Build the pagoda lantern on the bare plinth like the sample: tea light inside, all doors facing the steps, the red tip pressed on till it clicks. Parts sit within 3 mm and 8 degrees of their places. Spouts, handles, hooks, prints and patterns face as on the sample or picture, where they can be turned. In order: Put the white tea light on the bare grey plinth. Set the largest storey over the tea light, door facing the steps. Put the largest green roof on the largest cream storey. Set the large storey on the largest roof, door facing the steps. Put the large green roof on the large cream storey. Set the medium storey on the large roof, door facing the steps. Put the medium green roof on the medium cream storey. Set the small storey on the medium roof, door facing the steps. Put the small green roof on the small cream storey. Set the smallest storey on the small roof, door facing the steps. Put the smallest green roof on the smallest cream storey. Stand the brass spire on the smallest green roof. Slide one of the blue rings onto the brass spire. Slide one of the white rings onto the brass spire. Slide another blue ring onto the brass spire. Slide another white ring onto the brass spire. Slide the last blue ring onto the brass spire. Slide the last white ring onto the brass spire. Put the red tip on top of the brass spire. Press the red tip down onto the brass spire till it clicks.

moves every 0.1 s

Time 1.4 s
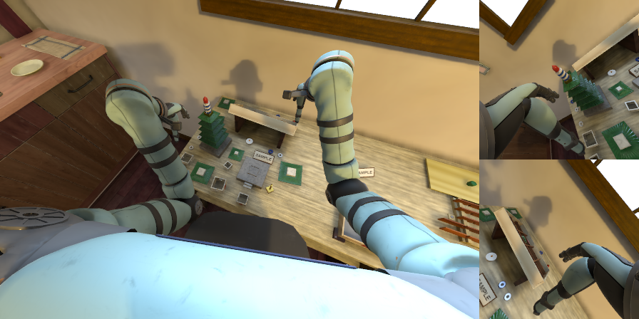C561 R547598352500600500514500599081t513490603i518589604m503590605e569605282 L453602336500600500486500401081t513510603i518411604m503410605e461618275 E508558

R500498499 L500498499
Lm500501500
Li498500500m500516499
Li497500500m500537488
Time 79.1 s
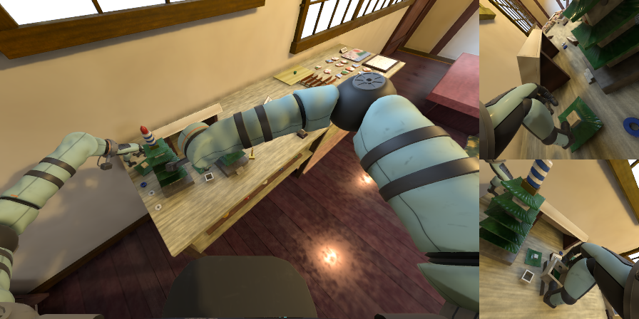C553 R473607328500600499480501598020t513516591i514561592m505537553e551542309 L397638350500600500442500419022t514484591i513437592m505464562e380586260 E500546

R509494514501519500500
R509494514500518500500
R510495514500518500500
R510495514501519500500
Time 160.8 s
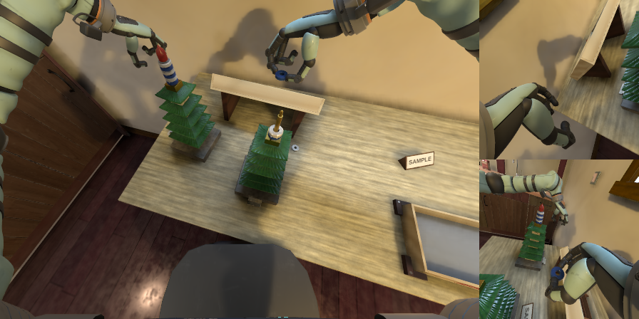C562 R520553321472591471429500570011t515522591i515554592m505537556e609539283 L441571361500600500429500430021t514484590i514437592m506463563e394551283 E500546

R498490483 L500511487499501499500
R496485472 L500520480497503497500
R494481463500501500500 L500527473495505495500
R494479458 L500532470494506494500
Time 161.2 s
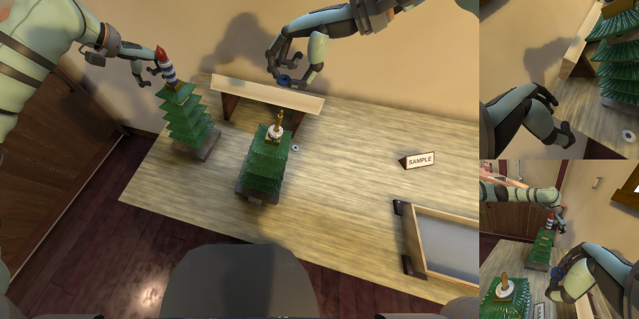C562 R518548311471591471429500571011t515522591i515554592m505537556e611534280 L441580353504600496426500433021t514484590i514437592m506463563e389556278 E500546

R493478456500501500500t500503498 L499534469493506494500
R494482459i501495498m500500499 L499535469493506494500
R495488465t500504498m500500498 L500535470493506495500
R497495477i501494498 L500533474493506495500
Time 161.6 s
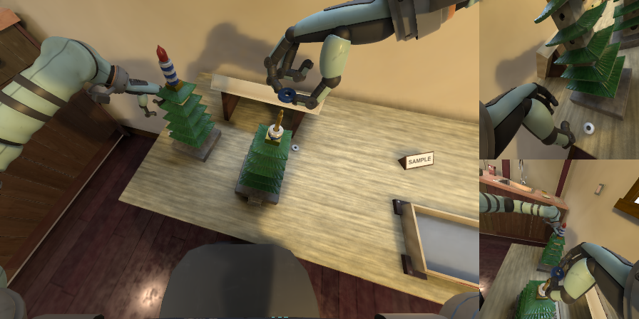C562 R515541293471592472430500572011t515522591i515554592m505537555e614527276 L441598339512598484419500441021t514484590i514437592m506463563e384564270 E500546

R499502488m500500498 L500529479494505496500
R500503495m500501498 L501521486
Rt499501499i500496499 L501512493
Ri500497499m500500501 L500505497499500500500
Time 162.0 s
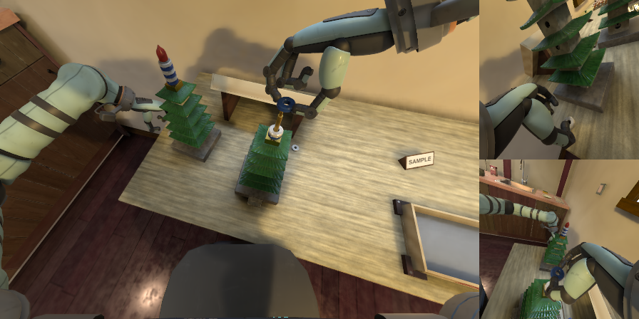C562 R515542291471591471430500571011t515522591i514554592m505538553e614527275 L441606333514597480418500443021t514484590i514437592m506463563e382569266 E500546

Rm500499502
Rm500499503 L500499499
hold
hold
hold
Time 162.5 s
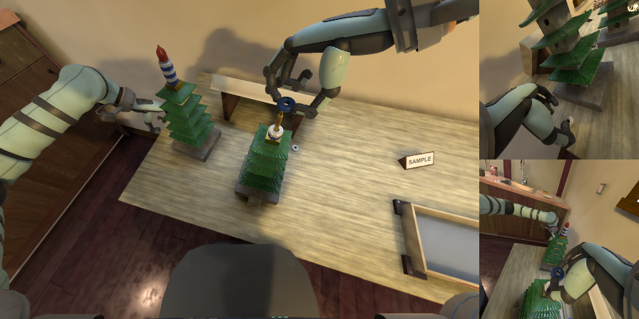C562 R515542291471591471430500571011t514522590i514554592m505537556e614527275 L441607333514597479418500443021t514484590i514437592m506463563e382570266 E500546

R500500499
R500502499
hold
hold
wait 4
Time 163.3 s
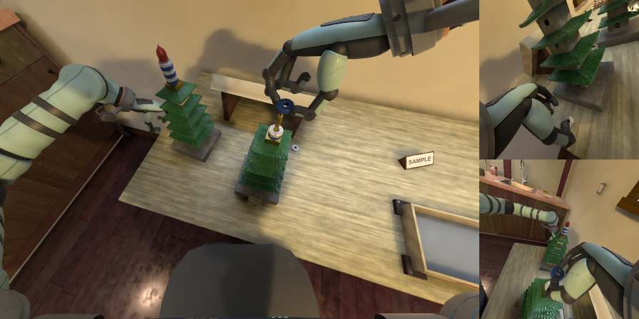C562 R515543291471591471430500571011t514522590i514554592m505537556e614527275 L441607333514597479418500443021t514484590i514437592m506463563e382570266 E500546

R501499500
hold
L501498499
hold
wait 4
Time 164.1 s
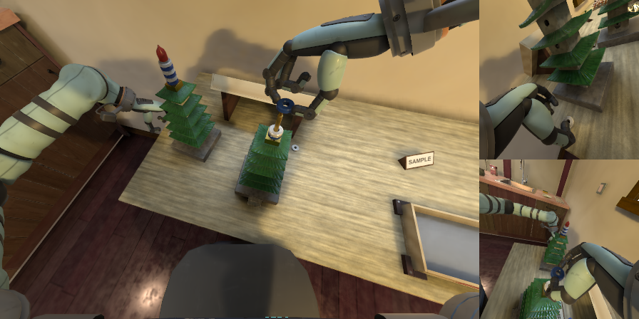C562 R515543291471591471430500571011t514522590i514554592m505537556e614527275 L441606333514597479418500443021t514484590i514437592m506463563e382570266 E500546

R500500499502500501500 L500505500
R499502500504500501500 L500512501
R500505500 L500517501
R500507500 L500517500
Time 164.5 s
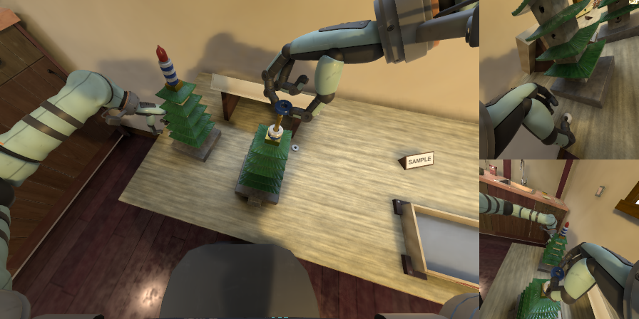C562 R515545292470592474430497571011t514522590i514554592m505537556e614528275 L441612334514597479418500443021t514484590i514437592m506463563e383573266 E500546

R500508499 L501513499
R500508499 L501508499
R501508499 L500503499
R501509498
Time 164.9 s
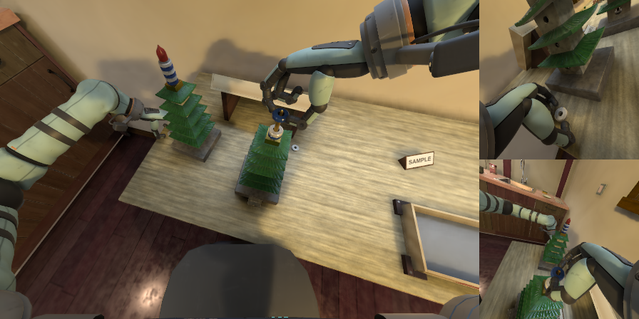C562 R515549292470592474430497571011t514522590i514554592m505537556e615530275 L441616334514597479418500443021t514484590i514437592m506463563e384575266 E500546

R500510498
R500510499
R500508499
R501506499
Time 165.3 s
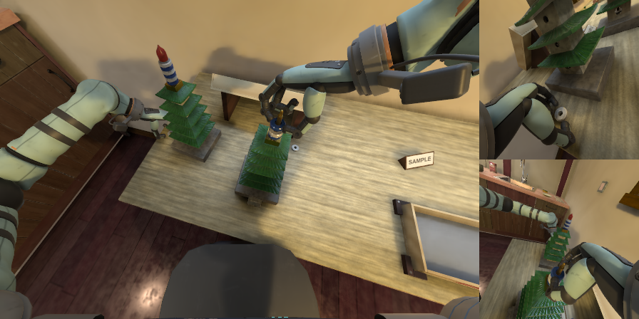C562 R515554292470592474430497571011t514522590i514554592m505537556e616533275 L441616334514597479418500443021t514484590i514437592m506463563e384575266 E500546

R501505499
R501503499
R500501499
hold
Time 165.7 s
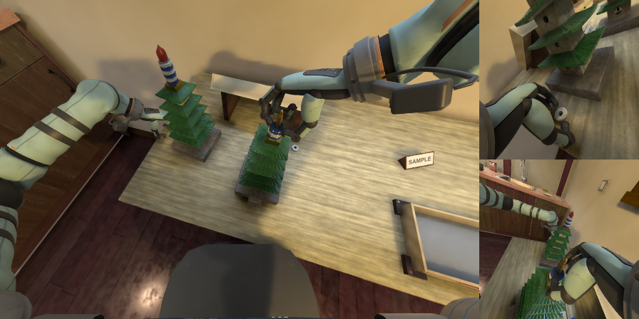C562 R515556292470592474430497571011t514522590i514554592m505537556e616534275 L441616334514597479418500443021t514484590i514437592m506463563e384575266 E500546

hold
Rt500501500m500500501 L500499499t500497500i500503500
Rt500501500i500499500 Lt500495500i500505500
Rt500499500i500501500m500500499 L501500499
Rt500498500m500500499 Li501505500
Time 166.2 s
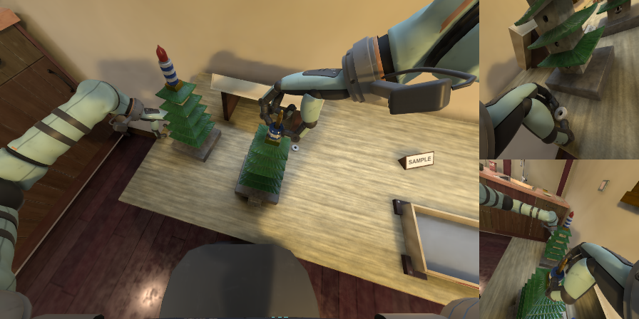C562 R515556292470592474430497571011t514522591i514555592m505537557e616534275 L441617334514597479418500443016t514481590i514441592m506463563e384575266 E500546

Rt500497500i500502500 L500499499i501505500
Ri500503500 Lt500498500
Rt499496500i499504500 Lt501498500
Rt499498500i499504500m500500503 Lt500501500i500501499
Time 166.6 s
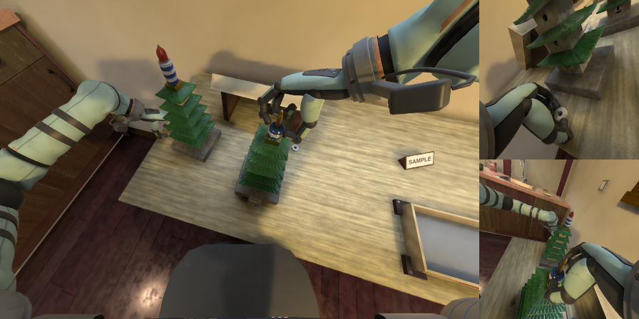C562 R515556292470592474430497571016t514519591i514558592m505537556e616534275 L441617334514597479418500443012t514479591i515445592m506463563e384575266 E500546

R501498499t500500499i500502499m500500504 Lt500498499i500504498m500500498
R501491499t500499500i500503499m500500505 L500490499t500496498i501506497m500500497
R500481499i500502499m500500504 L500480499t500495498
R503472502 L500466498500501500500t500494498i501506498m500500497
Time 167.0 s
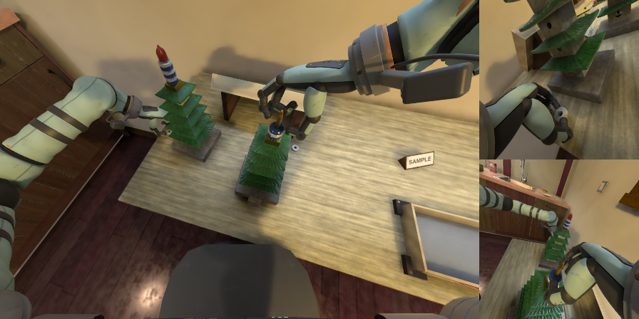C562 R515552292470592474430497571019t514517591i514562591m505537561e616532275 L441613334514597479418500443011t514478590i515446591m506463560e384573266 E500546

R507466507501500499500 L501454498500502500500t500496499m500500497
R516483518505500495500 L501447499500502500500i501505498
R525508529508500491500 L501443500500503500500t500498499i501505498m500500497
R530524534510501489500 L501443500500504500500t500497498i501506498
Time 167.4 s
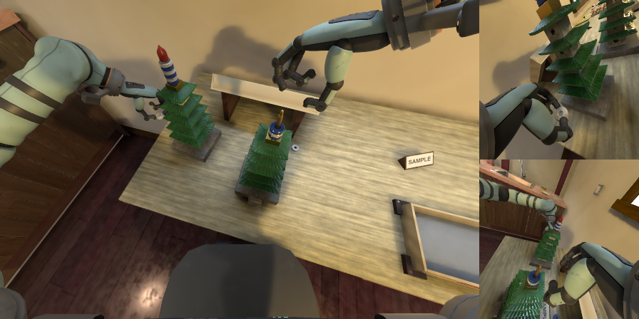C562 R520545299475595479430497571020t514517591i514562591m505537562e617529273 L441594334514597479416500446010t514478591i515445592m506463557e382562269 E500546

R530528534511500488500 L501443499500504500500t500496498m500500497
R528529532511500487500 L500442499500504500500
R527529531511500487500 L500442499500504499500i501507497m500500498
R523525526508500491500 L502443498500504499500m500499498
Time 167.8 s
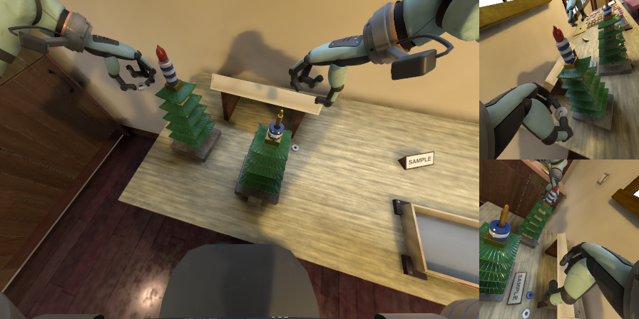C562 R533558314492600494430499571020t514517591i514562591m505537562e619534271 L441569334512597478413500451010t515477590i515445592m506463554e384549273 E500546

R517519519505500494500 L504444496500504500500
R510510511 L511445493500504500500t500498499i501505498
R504502503 L519448489500504500500t499500500i500504499m500500501
L527455483499504500500t499500499m500501502
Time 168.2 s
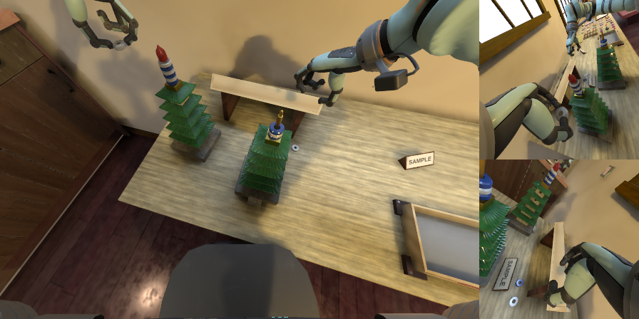C562 R540565322500600500429500571020t514517591i514562591m505537562e620537271 L444545332511597478410500456011t515477590i515445592m506462553e389537278 E500546

L535462478500504500500m500501503
L541470475500504500500t500498499i501504498
R500499499 L544477474500504500500
L546484473500504499500t500497499i501505498
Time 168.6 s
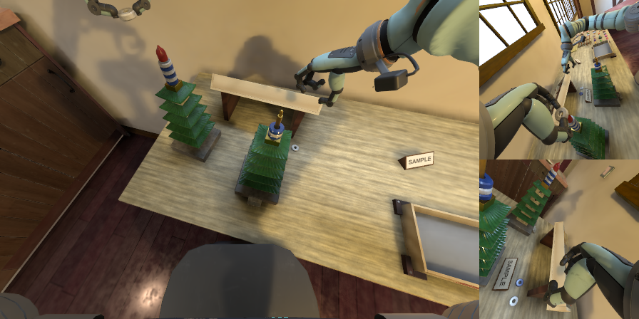C562 R540565322500600500429500571020t514517591i514562591m505537562e620537271 L460531323509597477408499462011t514478591i515446592m506463555e395529282 E500546

L548489472500504499500t500496498m500499499
L548495471500504499500i501506497m500499498
R500498499501500500500 L548500471500504499500
L548506472500504499500m500500498
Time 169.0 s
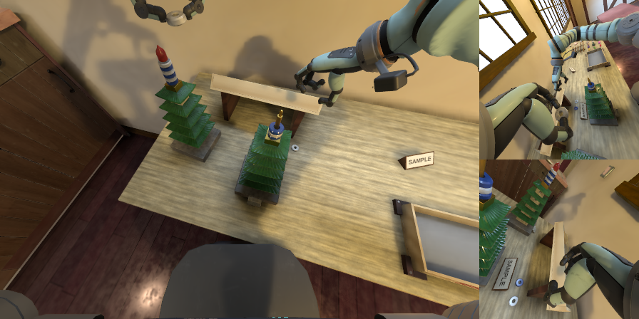C562 R540565322500600500429500571020t514517591i514562591m505537562e620537271 L484527310508597476405500468011t515478591i515446592m506462554e404526287 E500546

L547510472500504499500
L546515472499504499500
L545518473499503499500
L541519476500502499500e529511514
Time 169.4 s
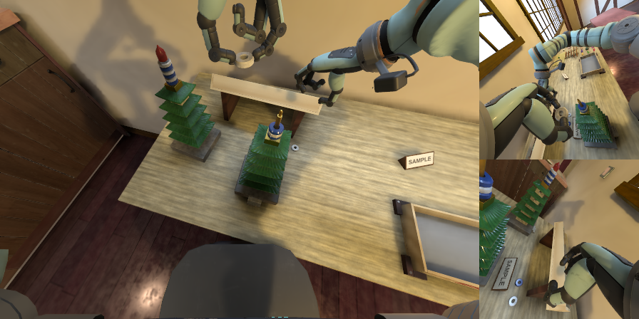C562 R540565322500600501429500571020t514517591i514562591m505537562e620537271 L502533299506597475404499473011t515477591i515446592m506462553e416526294 E500546

L535520479500502499500
L523517486t499498499i501505498
L510513492
L502507496m500500501
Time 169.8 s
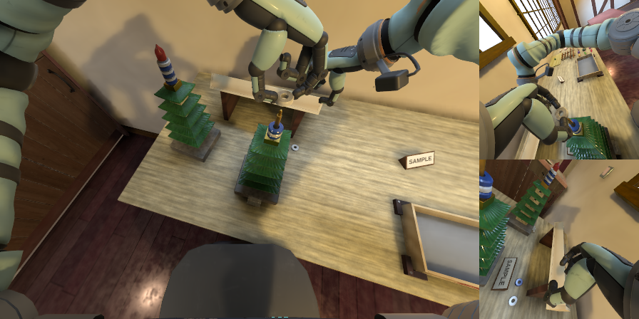C562 R540565322500600501429499571020t514517591i514562591m505537562e619537270 L515541292506597475403499475011t514478591i515446592m506462553e423529297 E500546

L500501498
hold
hold
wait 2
R498498499 L498499499
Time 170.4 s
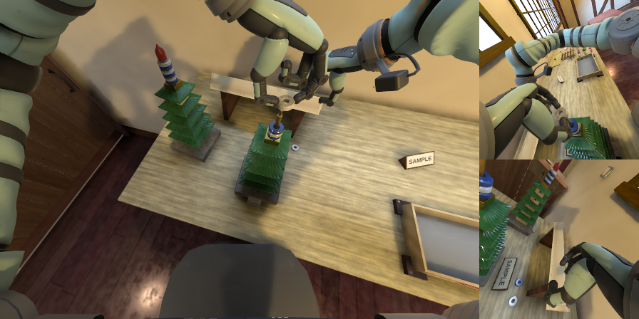C562 R540565322500600501429499571020t514517591i514562591m505537562e620537270 L516542292506597475403500475011t514478591i515446592m506462554e423530297 E500546

R497498499
L498499500
Lm500500501
L499498499
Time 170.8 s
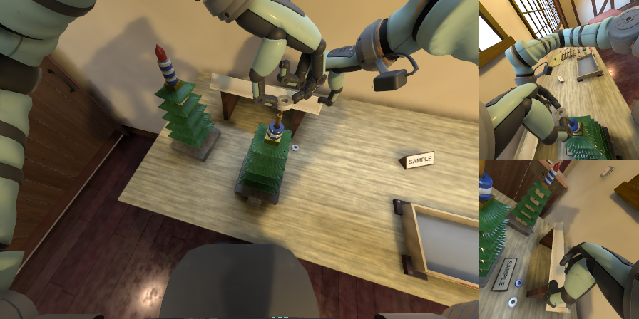C562 R539565322500600501429499571020t514517591i514562591m505537562e619537271 L515542292506597475403500475011t514478591i515446592m506462554e423530297 E500546

hold
L499499498
L499500499
L499501499
hold
